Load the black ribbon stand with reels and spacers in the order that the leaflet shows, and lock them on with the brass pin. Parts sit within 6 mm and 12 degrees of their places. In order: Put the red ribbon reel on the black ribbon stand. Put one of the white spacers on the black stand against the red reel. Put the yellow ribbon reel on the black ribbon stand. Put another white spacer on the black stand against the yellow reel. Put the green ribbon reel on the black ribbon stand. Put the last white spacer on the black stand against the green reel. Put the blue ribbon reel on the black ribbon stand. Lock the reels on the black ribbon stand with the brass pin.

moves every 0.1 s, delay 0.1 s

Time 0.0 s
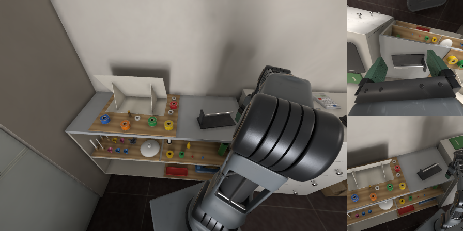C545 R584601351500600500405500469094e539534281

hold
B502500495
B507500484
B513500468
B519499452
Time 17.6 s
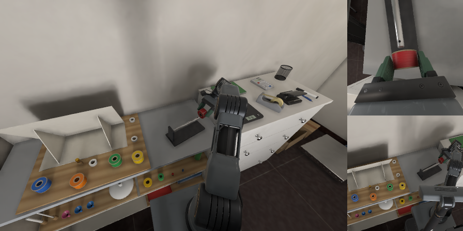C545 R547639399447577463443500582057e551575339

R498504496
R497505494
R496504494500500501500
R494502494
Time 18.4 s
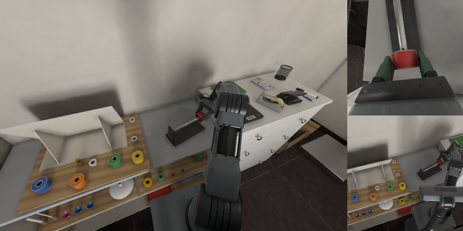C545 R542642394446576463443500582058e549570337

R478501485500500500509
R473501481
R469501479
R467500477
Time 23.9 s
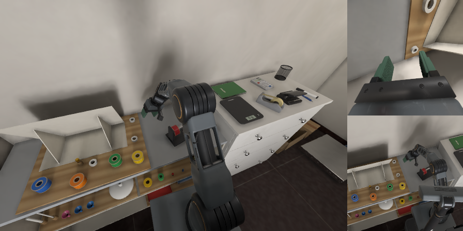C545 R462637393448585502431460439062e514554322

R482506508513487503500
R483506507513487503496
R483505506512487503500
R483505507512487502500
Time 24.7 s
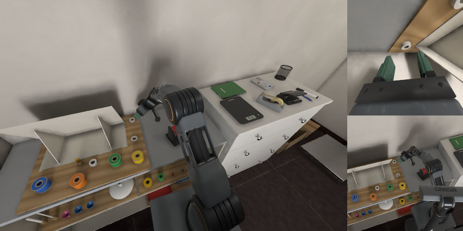C545 R447642399439579510463484408054e508560326

R487503504510490502500
R490502503508492502500
R493501502505495501500
R496501501503497501500
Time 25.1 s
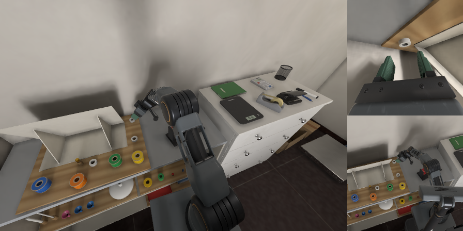C545 R441643401435575512479497402054e506564328

R498501500502498501500
hold
R500500500
hold
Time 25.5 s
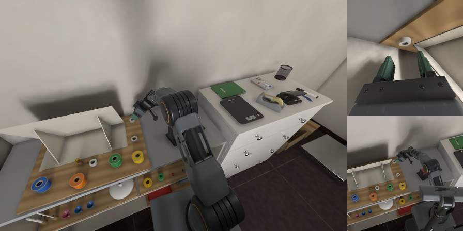C545 R440643401434574512482500402054e506564328

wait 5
R497503500
R494507501
R489512502
R486516502
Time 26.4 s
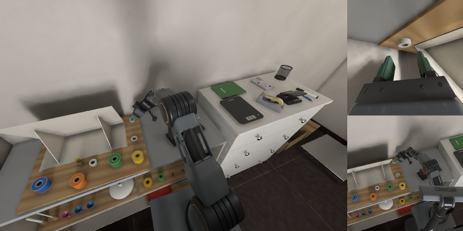C545 R438646401434574512482500402054e505566329

R485518502
R485516502
R488513501
R492509501500500500477
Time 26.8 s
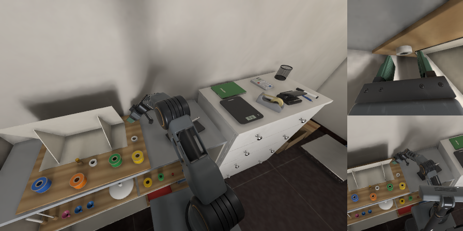C545 R432653402434574512482500402054e501572331

R496505501
R498503501
hold
hold
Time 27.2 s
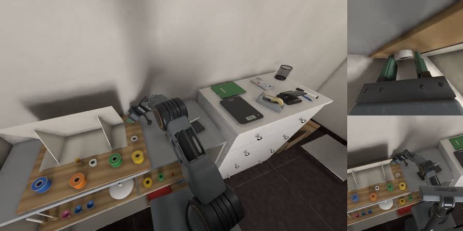C545 R430655402434574512482500402038e499575332

R500500500
hold
R500500500500500500495
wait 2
R500497500
R501495500
R505493500498503499500
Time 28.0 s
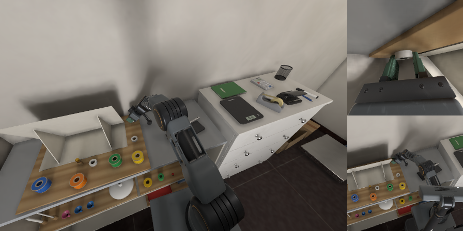C545 R430654402434574512482500402035e499575332

R510492500496505499500
R515491499494508499500
R520492499492510498500
R525493500490512498500
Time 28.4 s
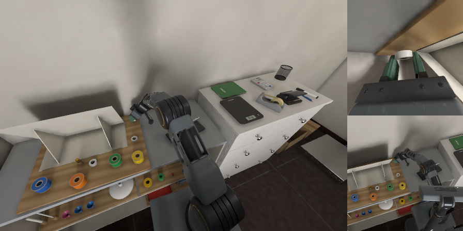C545 R435651402436576513473493404035e501571331

R529495500488513498500
R531496500488514498500
R531497500489514497500
R531498500489514497500
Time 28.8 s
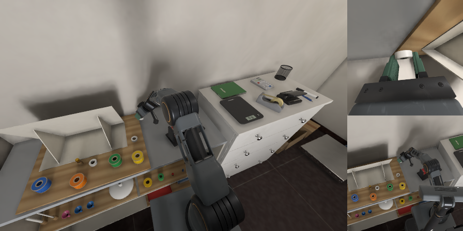C545 R448649402441580512454479414035e506566330

R531497500488514497500
R532497500488514497500
R533496501489514498500
R533497501488514498500
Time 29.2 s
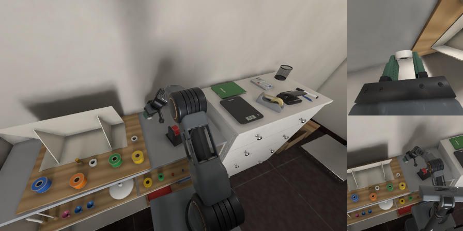C545 R462647402447584510436468431035e512562329

R533496502488514497500
R532496501489514497500
R532496501489515498500
R532496502488514498500
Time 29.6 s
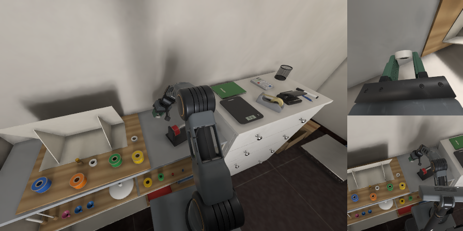C545 R476646403452587506421460453035e518559329

R533496502488514497500
R533495502489514497500
R532494502489514498500
R532495502488514498500
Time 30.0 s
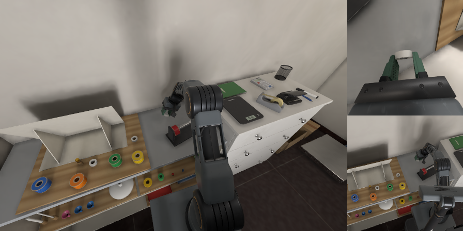C545 R491644404456590501412457479035e523559329

R533496502488514497500
R532496502489514497500
R532496501489514497500
R532495501489514498500
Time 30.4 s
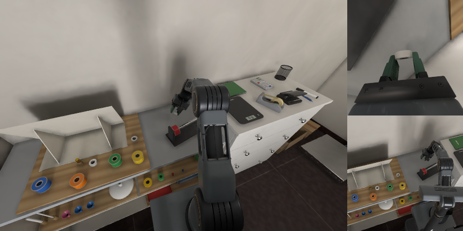C545 R505642405459591494409459506035e529560331

R532495501488514498500
R531495501488514498500
R531496501489514497500
R531496501489514497500
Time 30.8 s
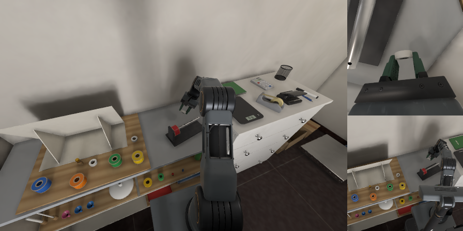C545 R519639405460591487412465532035e535562333

R531497500488514498500
R530497498488514498500
R530499496489514497500
R529501495489514497500
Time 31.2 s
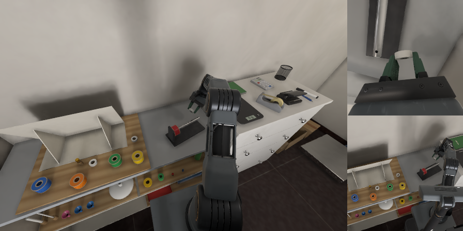C545 R533638405459589480421477556035e541565335

R526503493489514498500
R522506490489514498500
R518507489490513498500
R513508489491511498500
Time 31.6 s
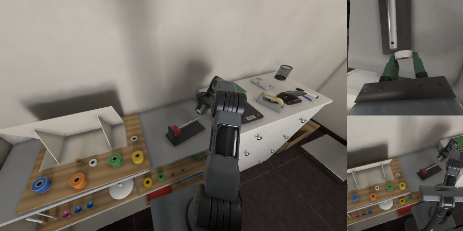C545 R543640402458587474434490575035e546568336

R509508490492508498500
R505506493495505499500
R503504496497504500500
hold
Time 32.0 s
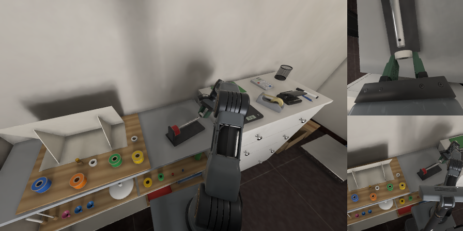C545 R547643398456585471443499582035e549568336

R500501499
hold
hold
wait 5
R499500499500501499509
